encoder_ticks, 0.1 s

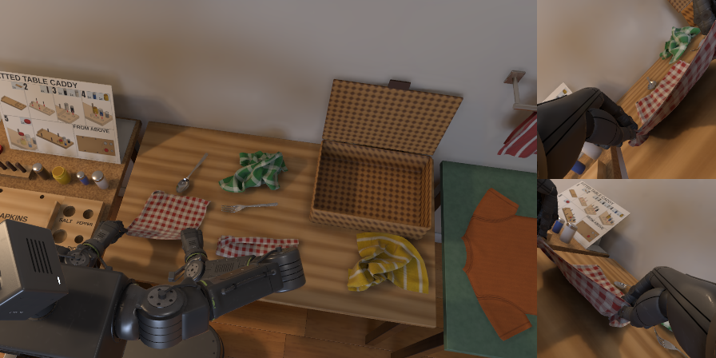R joints 56 51 -124 118 134 56 -57, 375 -113 79, 34 28 -89, 85 32 43, 0, tips 11 39 103, 19 42 105, 4 43 108, -10 38 102, -23 40 92. L joints 40 45 -109 119 -39 -71 105, 366 91 77, 41 -11 -91, -88 23 -42, 0, tips 11 -37 105, 19 -45 106, 3 -43 106, -10 -38 102, -23 -40 92. Torso joints 834. Base. Camera -51 -435 1420, 45 6 -89, 15 -99 1
2680,2624,633,3386,3569,2689,1404,0,11,39,103,19,42,105,4,43,108,-10,38,102,-23,40,92,2500,2559,811,3403,1603,1241,3239,0,11,-37,105,19,-45,106,3,-43,106,-10,-38,102,-23,-40,92,834,0,0,2048

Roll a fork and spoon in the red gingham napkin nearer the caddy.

2609,2622,647,3367,3515,2709,1410,1,16,64,89,15,24,96,4,29,100,-10,38,102,-23,40,92,2422,2558,839,3380,1544,1243,3240,0,17,-72,83,15,-22,95,4,-31,100,-10,-39,102,-23,-40,92,835,0,0,2048
